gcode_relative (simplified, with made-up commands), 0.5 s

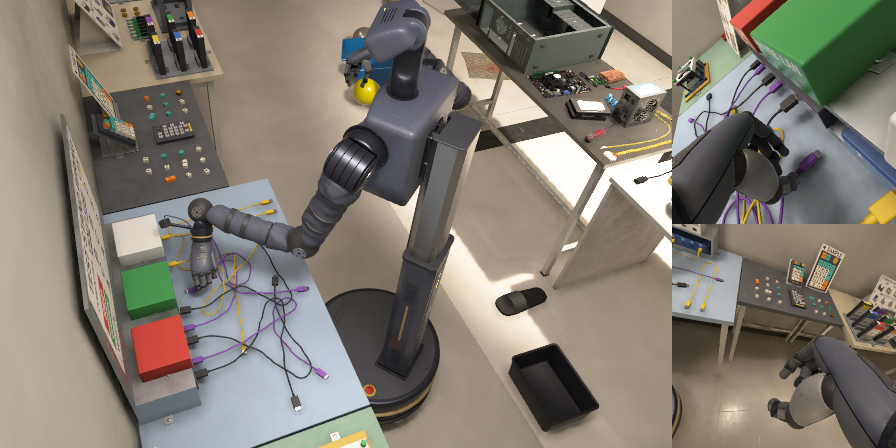R 367 -398 294, -9 18 -98, 90 43 0, 16, tips 15 25 125, 15 69 126, 7 43 74, -10 40 66, -22 39 60. L 432 431 42, 7 8 -99, 66 -75 -1, 11, tips 15 -27 124, 15 -66 125, 5 -41 106, -10 -41 66, -21 -39 59. Base. Camera -358 1142 1423, 30 -60 -74, -87 -49 5

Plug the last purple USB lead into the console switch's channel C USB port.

T1 G91 G1 X0.0 Y0.0 Z0.0 A0.0 B0.0 C0.0 S15.5
T2 G91 G1 X6.2 Y7.2 Z-3.9 A3.5 B-2.4 C3.4 S12.6
T2 M100 (middle) -1.1 -2.9 6.8
